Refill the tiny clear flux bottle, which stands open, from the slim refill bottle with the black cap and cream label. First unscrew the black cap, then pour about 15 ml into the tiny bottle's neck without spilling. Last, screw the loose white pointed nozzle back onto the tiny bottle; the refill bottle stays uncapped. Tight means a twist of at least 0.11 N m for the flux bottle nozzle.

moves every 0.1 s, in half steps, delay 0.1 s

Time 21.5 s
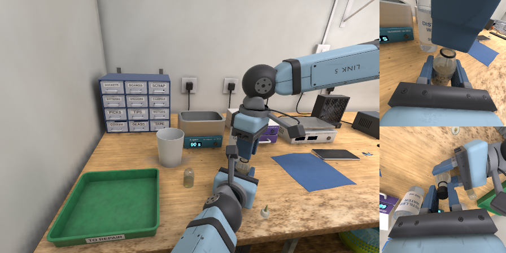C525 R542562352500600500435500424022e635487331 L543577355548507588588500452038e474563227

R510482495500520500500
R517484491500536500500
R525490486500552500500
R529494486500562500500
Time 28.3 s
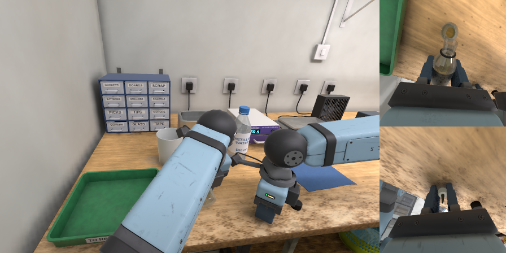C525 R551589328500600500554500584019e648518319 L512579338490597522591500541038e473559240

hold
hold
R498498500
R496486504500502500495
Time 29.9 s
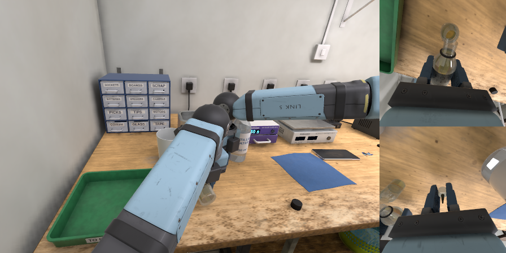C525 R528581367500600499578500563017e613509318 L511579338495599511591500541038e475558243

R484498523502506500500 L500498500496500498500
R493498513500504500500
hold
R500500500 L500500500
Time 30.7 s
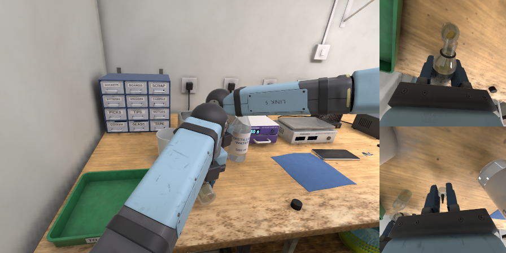C525 R524580372500600500581500559017e603506316 L511579338496600509591500541038e475558245

hold
hold
hold
hold
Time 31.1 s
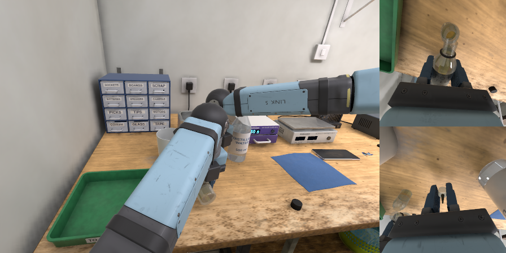C525 R524580371500600500581500559017e603506316 L511579338496600509591500541038e475558245

hold
hold
L500500502
L500500502498500500500
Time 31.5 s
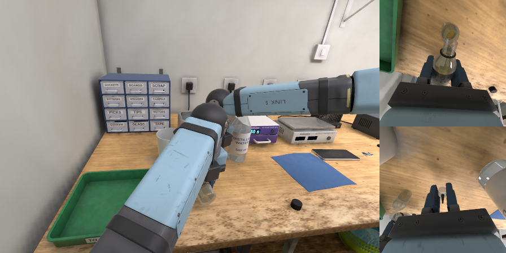C525 R524580371500600500581500559017e603506316 L511579338496600509591500541038e475558245

L500496500494500498500
L500494498492500497500
L502496498492500495500
L502496500492500497500
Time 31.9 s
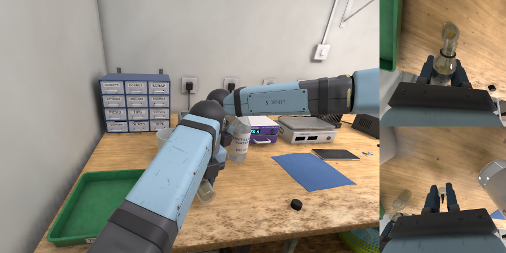C525 R524580371500600500581500559017e603506316 L511578338498600504591500541038e476557246

L500496500496500498500
hold
hold
L500498500498500500500
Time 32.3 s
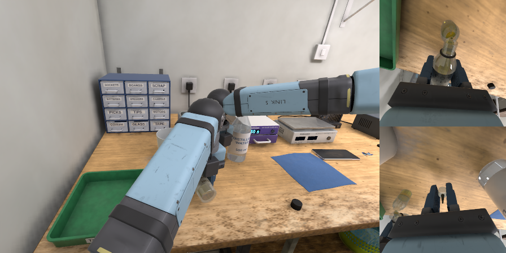C525 R524580371500600500581500559017e603506316 L511578338499600502591500541038e476557247

hold
hold
L500500500500500498500
L500500500498500498500
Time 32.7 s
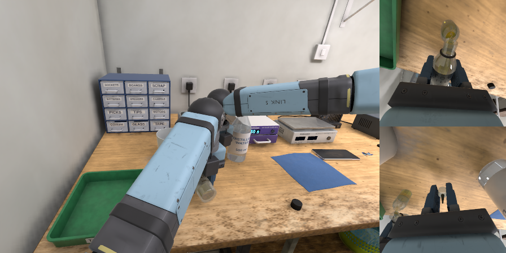C525 R524580371500600500581500559017e603506316 L512578338499600501591500541038e476557247

hold
L500498500
hold
hold
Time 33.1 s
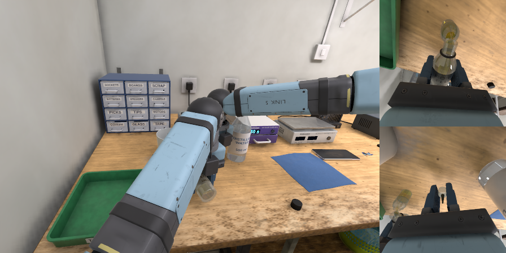C525 R524580371500600500581500559017e603506316 L512578338500600500591500541038e477557248

L500500500498500500500
hold
L500498500
L500498500500500498500e508504497
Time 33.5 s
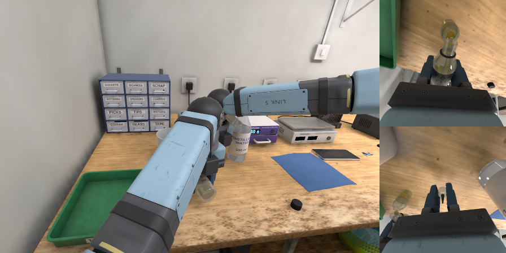C525 R524580371500600500581500559017e603506316 L512578338500600499591500541038e477556248

hold
L500500500498500500500
hold
hold
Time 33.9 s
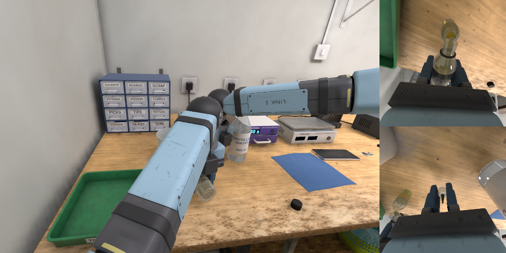C525 R524580371500600500581500559017e603507316 L511577338501600498591500541038e478557248

hold
hold
hold
hold
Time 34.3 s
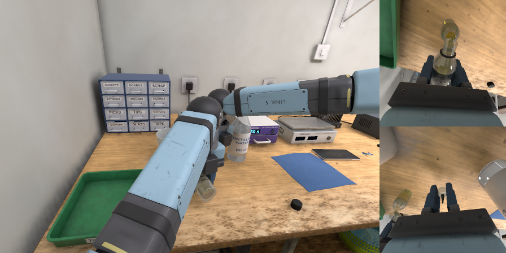C525 R524580371500600500581500559017e603506316 L511577338501600498591500541038e478557248

L500498498498500498500
L500498498496500498500
L500498500
hold
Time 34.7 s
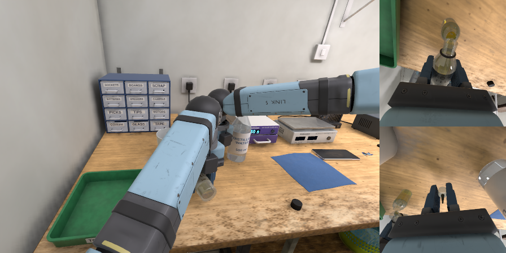C525 R524580371500600500581500559017e603507316 L511577338501600496591500541038e478557248

hold
L500498500498500498500
hold
hold
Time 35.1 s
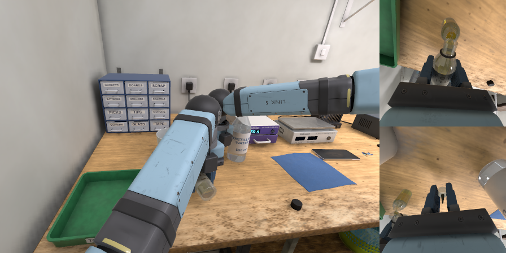C525 R524580371500600500581500559017e603507316 L511577338502600495591500541038e478557249

hold
hold
hold
hold
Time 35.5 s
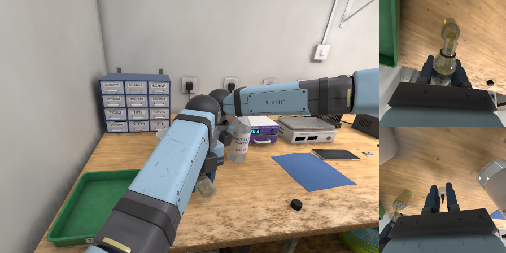C525 R524580371500600500581500559017e603507316 L511577338502600495591500541038e478557249

L500506500510500505500
L500512502523500511500
L500510502531500514500
L504506502533502514500
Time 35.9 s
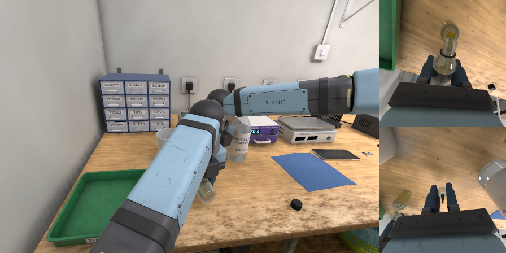C525 R524580371500600500581500559017e603507316 L511578338497600507591500541038e477557246

L520508503531510512500
L534506506531516512500
L543502509529518510500e501506484
L543498511529520508500e503506488
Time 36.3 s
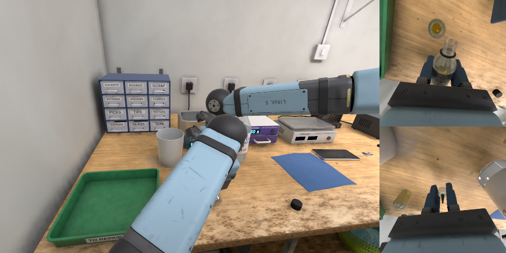C525 R525580371500600500581500559017e603507316 L517580339489594531594500533038e473559240

L543494513529522508500
L541490511531522508500
L537488514530522506500
L533490514528522504500
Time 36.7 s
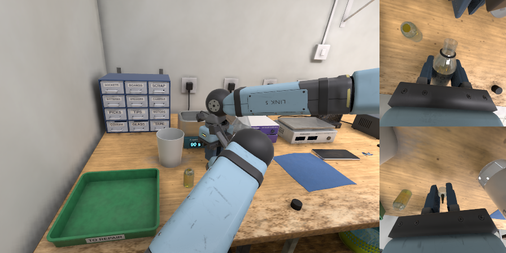C525 R524580371500600500581500559017e603507316 L526578342491584553599500517038e473559238

L531492514530522502500
L529492514530522500500
L527492516530522500500
L525494516530522500500e491500487
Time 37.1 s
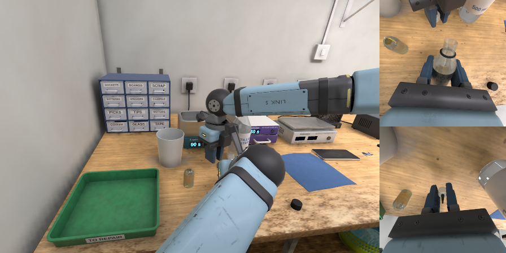C525 R525580371500600500581500559017e603507316 L533576345500569572600500500038e470559236

L523494516530520498500
L521494515530520496500
L519494515530522496500
L517496515530522494500
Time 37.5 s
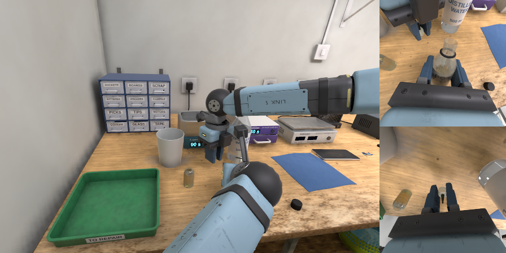C525 R525580371500600500581500559017e603507316 L538575349514551585599500484038e468559234

L515496515530522492500
L513496515530522492500
L511498515529522490500
R500500498500496500500 L511498515527522488500
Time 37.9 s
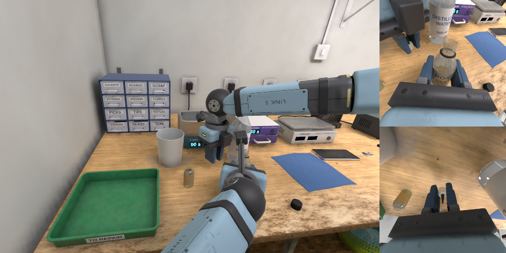C525 R524580371500600500581500559017e603507316 L542574352531529590595500467038e466559232

R494494494500482500500 L509500513527520488500
R487488489500466500500 L507502510525518490500
R483482481500450500500 L502508504516512493500
R480478477500438500500 L502514502506506496500
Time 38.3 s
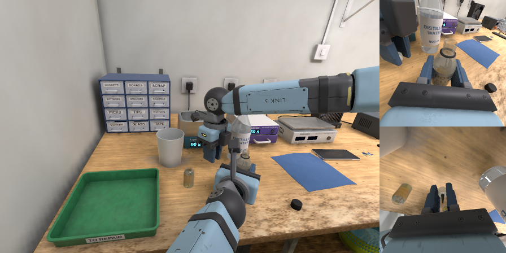C525 R523578370500600500568500573017e603506316 L543575355546509588589500454038e472561228

R478476477500434500500 L500512502
R476476478500434500500 L500508500500500500525
R478478477500434500500
R480482477500434500500
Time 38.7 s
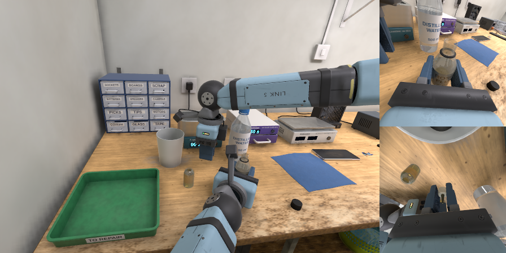C525 R518573364500600500523500597017e603503317 L543577355548507588588500452038e474563227

R481488479498434500500
R481492481498434500500
R485496485500434500500
R487498485500434500500 L500500498
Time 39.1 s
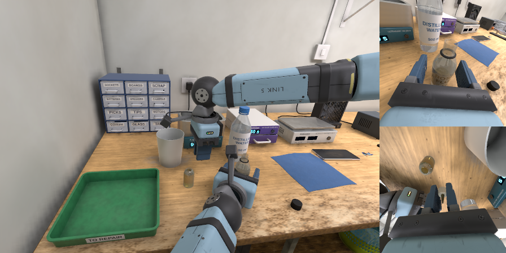C525 R513571360500600500472500596017e601501317 L543577355547507588588500452063e474563227

R487500487500434500500 L491498483
R485500487500434500500 L480496467
R485500485500434500500 L463494454502494500500
R487500485500434500500 L449492449504490500500
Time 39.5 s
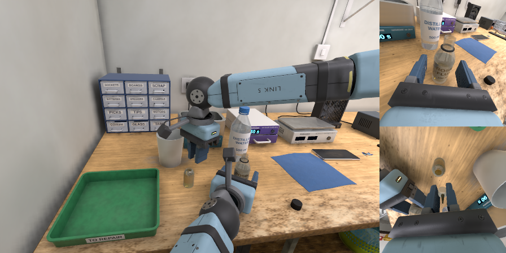C525 R510571357500600500428500570017e599500317 L540576350547507588588500453063e472563223

R487500485500434500500 L438494448504484500500
R485500485500434500500 L429496455504480498500
R487500487500434500500 L423498455506476498500
R489502489500434500500 L425498457506474498500
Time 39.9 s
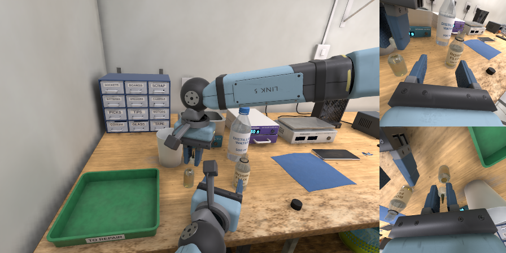C525 R507571353500600500403500526017e597499316 L525575339535504594594500465063e473564205

R491502491500444500500 L437500464504476498500
R491504493500458500500 L450502473504480500500
R496504496498470500500 L467502480504484500500
R500504498500480500500 L479500487502490500500
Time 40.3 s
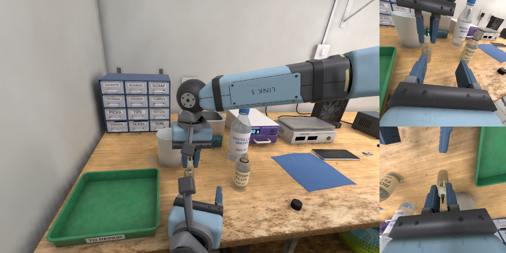C525 R505572351500600500401500487017e595499315 L512575332519501598598500481063e486566189

R500502500500490500500 L490500495
hold
L500500500
hold
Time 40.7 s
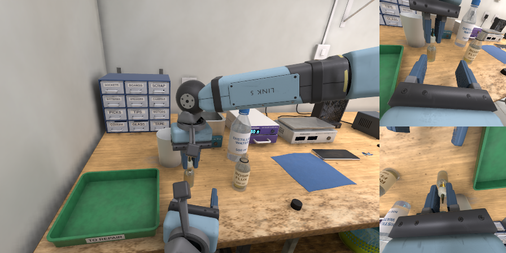C525 R505572351500600500402500480017e594499315 L510575330516501599599500484063e491566186

hold
hold
R500506500500500500506
R500510500
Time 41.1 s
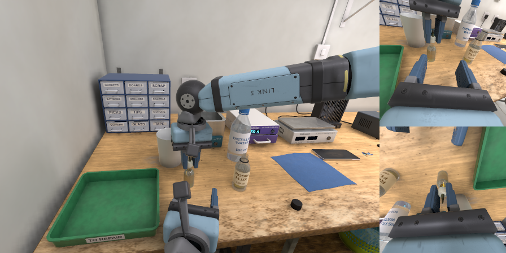C525 R505572352500600500402500480017e594499315 L510575330516501599599500484063e491566186

R500512500
R500512500
R500510500
R500506498500508500500
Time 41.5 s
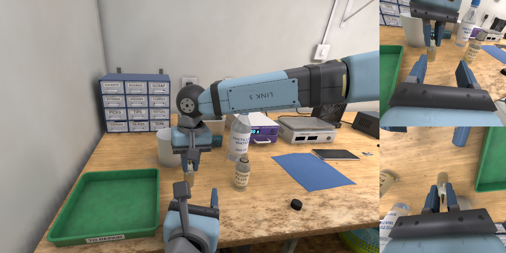C525 R505575352500600500402500480017e594500314 L510575330516500599599500484063e491566186

R500504498500544500500e502512496
R500504500500582500500
R500506500500600500500
R500506500500604500500
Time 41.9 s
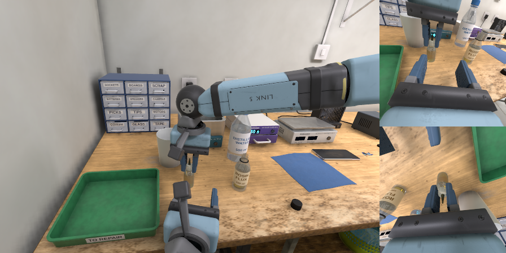C525 R505575351500600500403500522017e594502313 L510575330516500599599500484063e491566186

R502504500500604500500
R502504500500604500500
R502506500500604500500
R502506500500604500500
